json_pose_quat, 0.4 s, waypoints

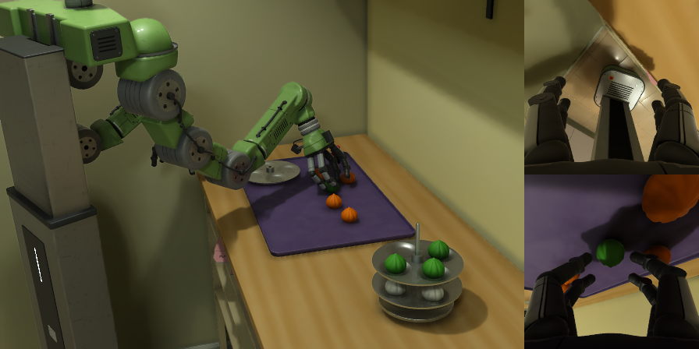R 607 -216 890, 14 -47 -87, 96 28 0, 53, tips 19 -35 146, 18 34 146, -18 34 146, -18 -34 146. L 344 194 901, 0 0 -100, 31 -95 0, 126, tips 18 74 147, 18 -74 147, -18 -74 147, -18 74 147. Base. Camera -632 -1531 1663, 55 74 -38, 78 -62 -6
{"right": {"position": [0.607, -0.216, 0.890], "rotation": [0.200, 0.581, 0.774, -0.150], "gripper": 0.053, "thumb": [0.019, -0.035, 0.146], "index": [0.018, 0.034, 0.146], "middle": [-0.018, 0.034, 0.146], "ring": [-0.018, -0.034, 0.146]}, "left": {"position": [0.344, 0.194, 0.901], "rotation": [0.000, -0.988, -0.155, 0.002], "gripper": 0.126, "thumb": [0.018, 0.074, 0.147], "index": [0.018, -0.074, 0.147], "middle": [-0.018, -0.074, 0.147], "ring": [-0.018, 0.074, 0.147]}, "base": [0.000, 0.000, 0.000]}

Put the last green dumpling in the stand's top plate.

{"right": {"position": [0.607, -0.216, 0.882], "rotation": [0.201, 0.581, 0.774, -0.149], "thumb": [0.019, -0.033, 0.146], "middle": [-0.018, 0.033, 0.146]}}
